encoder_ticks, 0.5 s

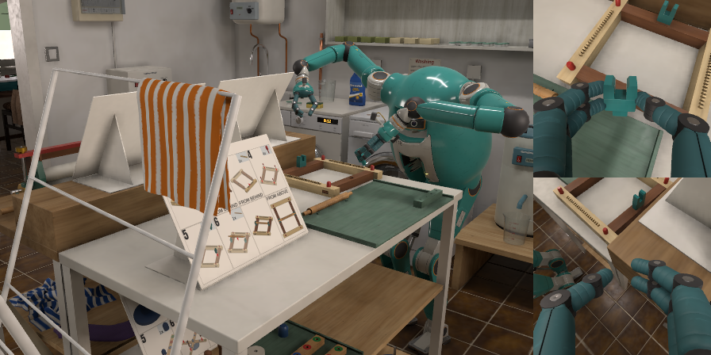R joints 92 134 -81 121 149 -56 20, 364 -379 193, 33 57 -75, 87 -50 0, 20, tips 0 -19 145, 12 18 146, -12 18 146. L joints 78 75 -51 129 -108 52 -67, 487 87 128, 41 -56 -72, -81 -58 -1, 31, tips 0 22 144, 12 -25 146, -12 -26 146. Torso joints 419. Base. Camera 1800 1362 577, -55 -78 -29, -82 58 0
3096,3578,1128,3429,3746,1416,2276,20,0,-19,145,12,18,146,-12,18,146,2941,2898,1470,3519,824,2642,1283,31,0,22,144,12,-25,146,-12,-26,146,419,0,0,2048

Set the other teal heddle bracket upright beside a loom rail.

3096,3578,1129,3429,3746,1416,2277,20,0,-19,145,12,18,146,-12,18,146,2736,2880,1537,3426,1150,2340,696,16,0,-7,130,12,0,137,-12,0,137,419,0,0,2048
